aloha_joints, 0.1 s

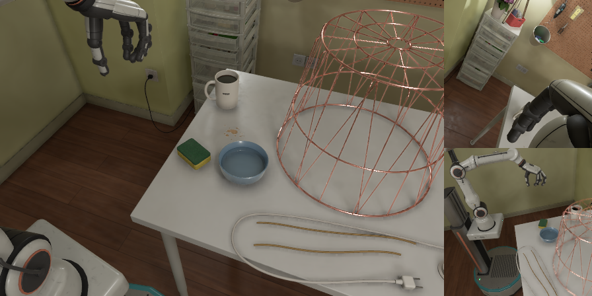R joints -20 -12 107 -31 59 9, 548 147 318, 0 -1 -100, 100 1 0, 76, tips 31 6 176, 30 84 178, 6 122 178, -16 62 157, -33 67 154. Torso joints 500. Camera 65 -437 756, 58 35 -74, 52 -86 0
[-0.341, -0.215, 1.869, -0.543, 1.035, 0.162, 0.56, 0.031, 0.006, 0.176, 0.030, 0.084, 0.178, 0.006, 0.122, 0.178, -0.016, 0.062, 0.157, -0.033, 0.067, 0.154, 0.500]

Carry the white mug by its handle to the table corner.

[-0.356, -0.205, 1.877, -0.578, 1.014, 0.176, 0.56, 0.031, 0.006, 0.176, 0.030, 0.084, 0.178, 0.006, 0.122, 0.178, -0.015, 0.055, 0.151, -0.030, 0.062, 0.151, 0.500]
